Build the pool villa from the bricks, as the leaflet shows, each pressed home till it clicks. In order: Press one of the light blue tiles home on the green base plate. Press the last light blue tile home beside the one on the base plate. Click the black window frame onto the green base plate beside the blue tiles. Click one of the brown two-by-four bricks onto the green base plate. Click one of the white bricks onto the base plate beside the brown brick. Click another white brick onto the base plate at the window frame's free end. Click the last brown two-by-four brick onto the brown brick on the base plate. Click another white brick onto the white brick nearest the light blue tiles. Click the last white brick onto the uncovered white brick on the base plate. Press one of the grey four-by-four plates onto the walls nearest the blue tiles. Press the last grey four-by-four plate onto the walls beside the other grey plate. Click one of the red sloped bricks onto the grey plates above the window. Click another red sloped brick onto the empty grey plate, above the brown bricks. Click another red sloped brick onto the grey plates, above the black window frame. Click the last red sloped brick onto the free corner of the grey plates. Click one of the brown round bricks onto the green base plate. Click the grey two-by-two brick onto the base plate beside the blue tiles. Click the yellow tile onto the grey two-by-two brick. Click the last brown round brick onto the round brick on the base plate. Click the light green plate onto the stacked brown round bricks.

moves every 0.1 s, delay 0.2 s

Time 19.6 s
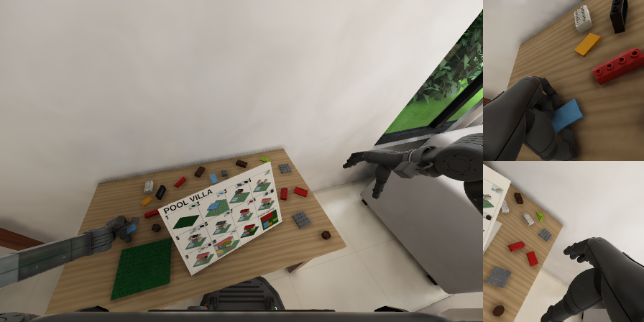C547 R591602322500600500474500596096t515488623i521606624m504606625r487607622l472604602e631587237 L375685312500600500557500418026t516482606i516425607m506457574r490460566l479460560e366579245 E500547

hold
Li500504501
Li500504501
Li500504501
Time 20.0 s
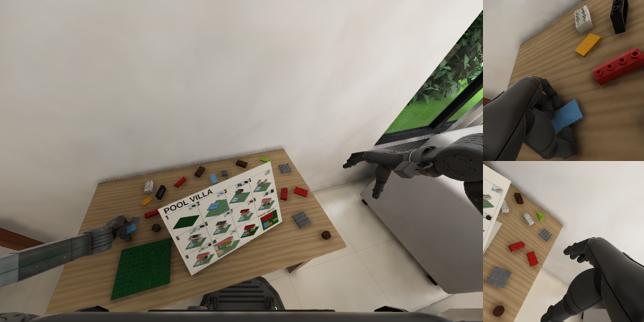C547 R591602322500600500474500596096t515488623i521606624m504606625r487607622l472604602e631587237 L375685313500600500557500418020t517478606i517428607m506457574r490460566l479460560e366579244 E500547

Lt500497500i500505500
Li500505500
Lt500501500i500500501
Lt500497499i500503499m500500499r500500499l500500499
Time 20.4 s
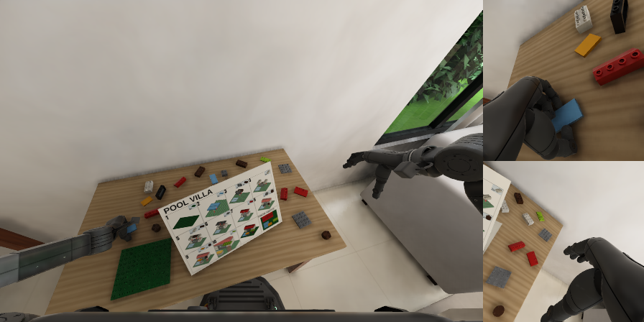C547 R591602322500600500474500596096t515488623i521606624m504606625r487607622l472604602e631587237 L375685313500600500557500418017t517476606i517432607m506457574r490460566l479460560e366579244 E500547

Lt501492497i501507497m500500497r500500497l500500497
Lt501488496i502510496
Lm500500497r500500497l501500497
Lt501489496i502512496m500500497r500500497l501499498
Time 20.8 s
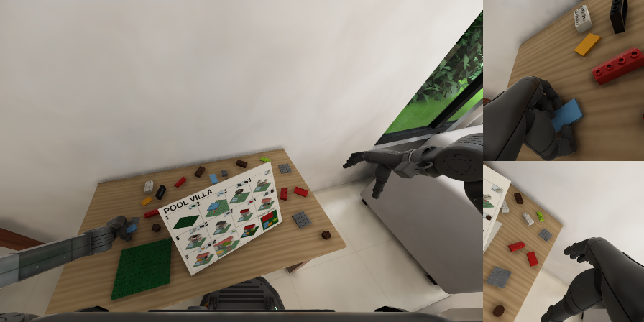C547 R591602322500600500474500596096t515488623i521606624m504606625r487607622l472604602e631587237 L376685312500600500557500418015t517475606i517432607m506457572r490460564l478460558e366579244 E500547

Lm500500497l501499498
Lm500500497r500500497l500500498
hold
Lm500500497r500500497l500500498
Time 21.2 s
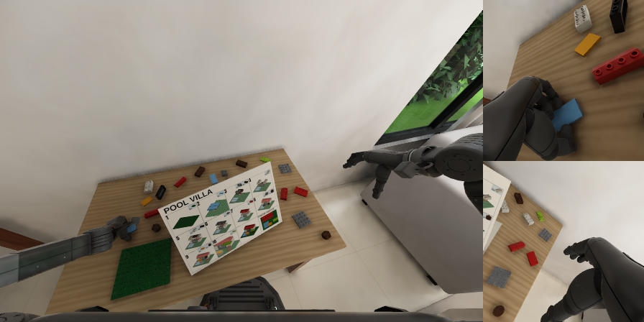C547 R591602322500600500474500596096t515488623i521606624m504606625r487607622l472604602e631587237 L376685312500600500557500418015t517475606i517432607m506457568r490460561l479460555e366579245 E500547

hold
L500501500t501489496m500500497r500499498l500499498
L500498500
L500494500
L500489500m500499499r499499499l500499499
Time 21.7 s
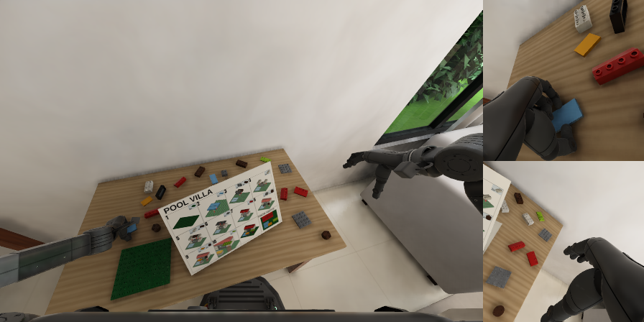C547 R591602322500600500474500596096t515488623i521606624m504606625r487607622l472604602e631586237 L376685312500600500557500418015t517475606i517433607m506456565r490459558l478459552e366579244 E500547

L500485500
L500483500
L501481500500501500500m500499499r500499499
L503479500
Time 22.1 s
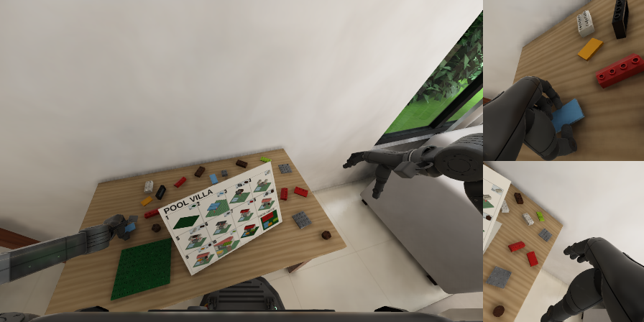C547 R591602322500600500474500596096t515488623i521606624m504606625r487607622l472604602e631586236 L376680312500600500557500418015t517475607i517433608m506456563r490458557l478458551e365576243 E500547

L506476498500502500500
L516476494500504500500
L527478489500507500500
L539486483500510500500
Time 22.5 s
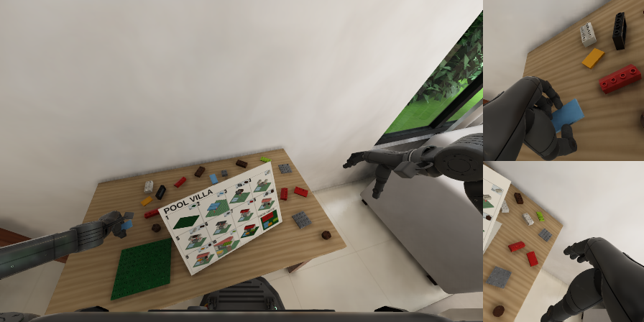C547 R591602322500600500474500596096t515488623i521606624m504606625r487607622l472604602e631586236 L378671311500600500555500417016t517475607i517433608m506455562r490458556l478458551e364570241 E500547

L547495479500512500500
L552500477499513500500
L551501478500513500500
L547507480500512500500
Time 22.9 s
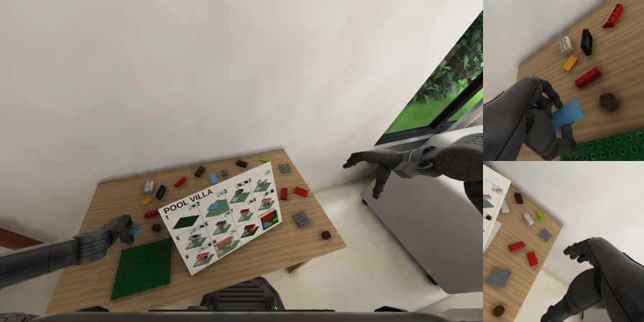C547 R591602322500600500474500596096t515488623i521606624m504606625r487607622l472604602e631586237 L395667304499600500542500409016t517475607i517433608m506455562r490458556l478458551e363566239 E500547

L542515482500511499500
L528522488499507499500
L514525493499504500500
L505522498e505516506
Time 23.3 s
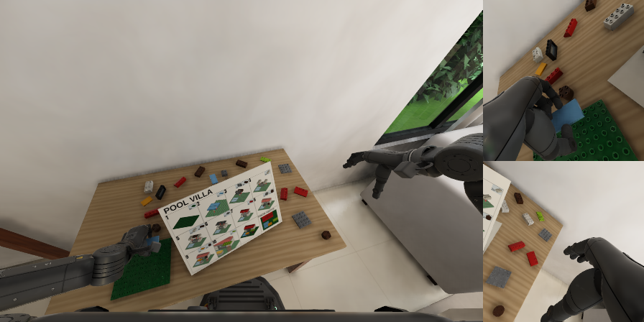C547 R591602322500600500474500596096t515488623i521606624m504606625r487607622l472604602e631586237 L413671295500600500526500404016t517475607i517433608m506455562r490458556l478458551e364574240 E500547

L502516500
L500508501
L500503500
hold
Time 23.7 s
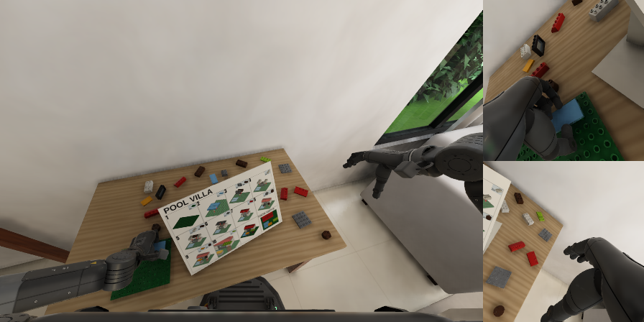C547 R591602322500600500474500596096t515488623i521606624m504606625r487607622l472604602e631586237 L416679294499600500524500403016t517475607i517433608m506455562r490458556l478458551e367581242 E500547

hold
L499504501500501500500
L499508502
L500508501500501500500
L500504501
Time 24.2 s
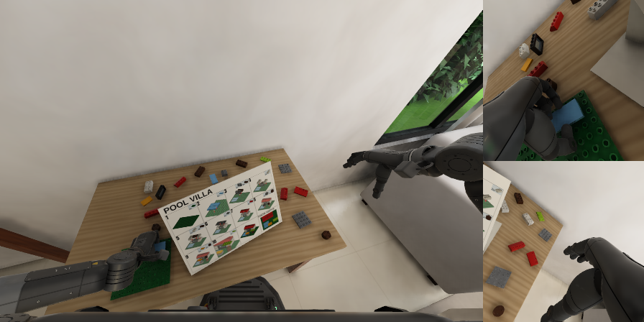C547 R591602322500600500474500596096t515488623i521606624m504606625r487607622l472604602e631586237 L415680294499600500524500403016t517475607i517433608m506455562r490458556l478458551e367582242 E500547

L500502501
hold
hold
L500500501t500494498i501506498
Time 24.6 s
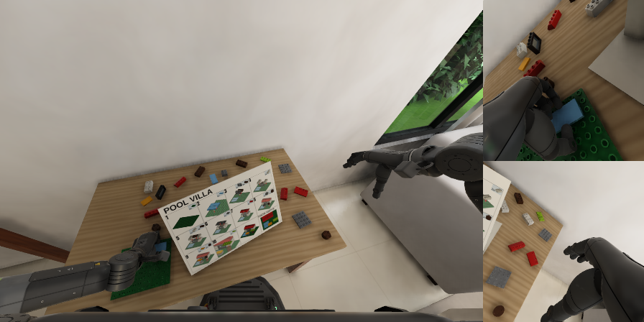C547 R591602322500600500474500596096t515488623i521606624m504606625r487607622l472604602e631586237 L415682295499600500523500403016t517475607i517433608m506455562r490458556l478458551e367583243 E500547

L500499501t500501500i500501500
L500498501i500499500
L500497501t500502500i500498500
L500496500t500502500i500497500
L499494500t500503500i500497500
L498492501t499503500i499496500m500501505r500500503l501502502
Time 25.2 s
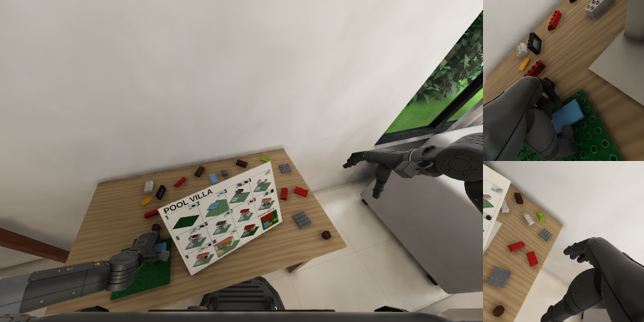C547 R591602322500600500474500596096t515488623i521606624m504606625r487607622l472604602e631586237 L415681295499600500523500403018t517476607i517432608m506455562r490458556l478458551e367583242 E500547

L498491501501500499500m500502507r500501504l500501503
L498494501m500501508r500502507l501502506
Lm500500506r500500504
Lm500500505r500500504l500500503
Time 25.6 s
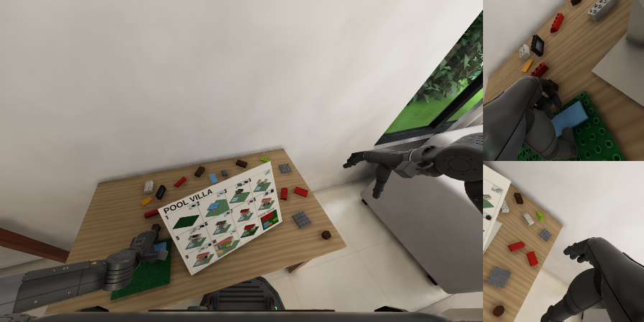C547 R591602322500600500474500596096t515488623i521606624m504606625r487607622l472604602e631586237 L415679295500600500523500403023t516479607i517428608m506456567r490458558l478460553e366581242 E500547

Lr500500502l500500502
Lt501497500i501503500m500500502r500501503l500501503
L500500500499500500500t501494500i501505500
L501501500i501505500
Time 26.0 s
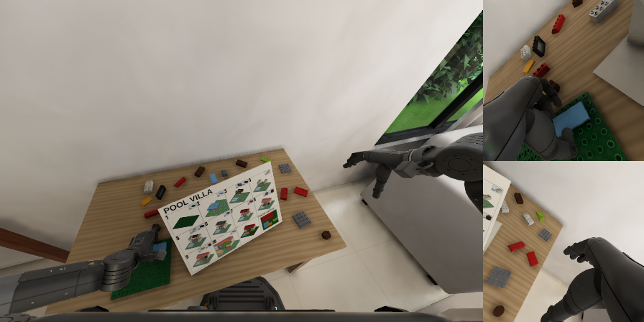C547 R591602322500600500474500596096t515488623i521606624m504606625r487607622l472604602e631586237 L415678295500600501523501403023t516480607i516427608m506457573r490459564l478460558e366580242 E500547

Li500505500
L500501501500500501500i500505500
Li500505500
L500501500t500498500i501505500
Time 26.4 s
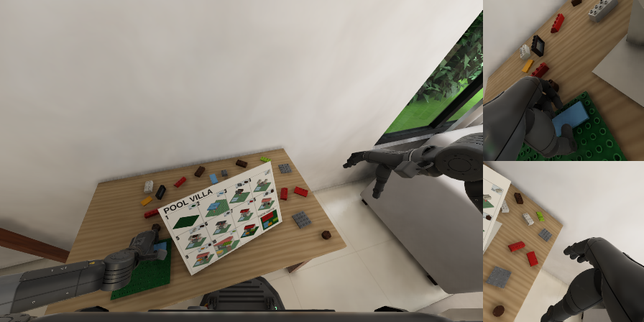C547 R591602322500600500474500596096t515488623i521606624m504606625r487607622l472604602e631586237 L415678295500600500523500403015t517474607i517432608m506456574r490460566l478461560e366580242 E500547

L500501500t500497500i500505500
Lt500496500i500505500
L500501501t500496500i500505500
Lt501496500i501505500
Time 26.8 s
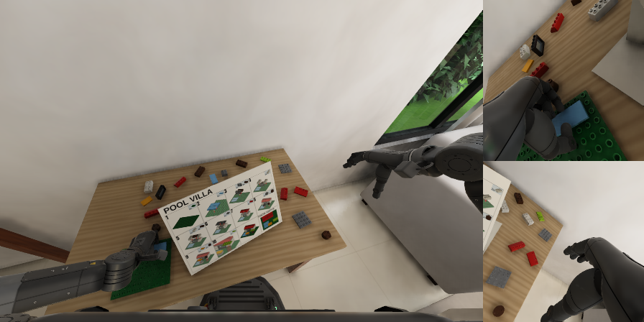C547 R591602322500600500474500596096t515488623i521606624m504606625r487607622l472604602e631586237 L415679294499600500523500403010t517472607i518438608m506456574r490460566l478461560e366581242 E500547

L500501501t501496499i501506499
Lt500496499i501506499
L500503501t500496500
L500505500i500503500
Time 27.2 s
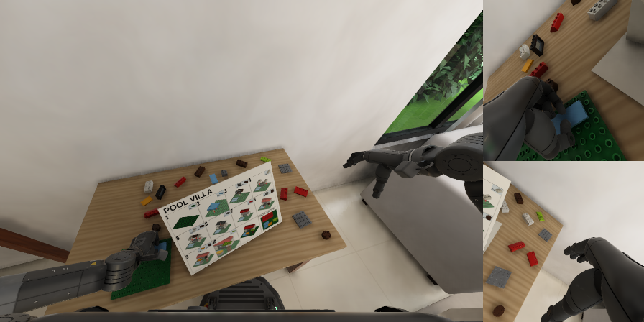C547 R591602322500600500474500596096t515488623i521606624m504606625r487607622l472604602e631586237 L415679295499600500523500403002t518467607i519444608m506456574r490460566l478461560e367581242 E500547

L500507500t500497500
L500508500499500499500t500496499
L500511499498500499500t500496500
L500514498
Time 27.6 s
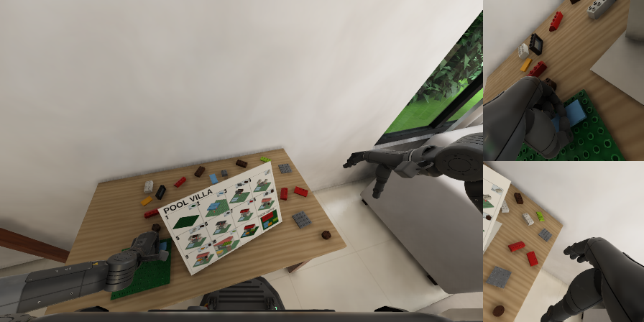C547 R591602322500600500474500596096t515488623i521606624m504606625r487607622l472604602e631586237 L415681295499600501523501403000t518463606i519449607m506456574r490460566l478461560e367582242 E500547

L500516497498500500500
L500517497t500498501
L500518496497500500500
L500519496
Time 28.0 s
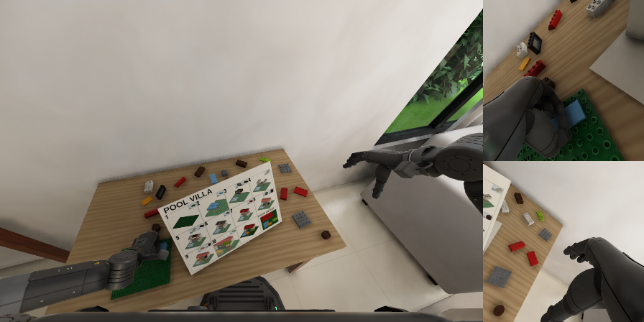C547 R591602322500600500474500596096t515488623i521606624m504606625r487607622l472604602e630586237 L414682296500600500523500403000t518461605i520449605m506456574r490460566l478461560e367583243 E500547

L500519496496500500500t500499502
L500517497495500499500
L500511497497501500500t500503503i499496504
L500503497500501501500t501495499i500503501m500500499r500500499l501499498
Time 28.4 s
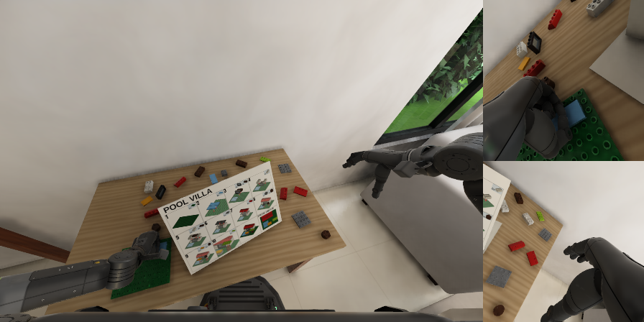C547 R591602323500600500474500596096t515488623i521606624m504606625r487607622l472604602e630586238 L414682296500600500523500403000t518461604i520449604m506456574r490460566l478461560e366583244 E500547

L500492498501500501500t502487493i502510495m500500497r500500497
L500481499t503481488i504516490l501500497
L500472500t503480487i504517488m500500497r500500497l501500497
L501471500500500501500m500500497r500500497
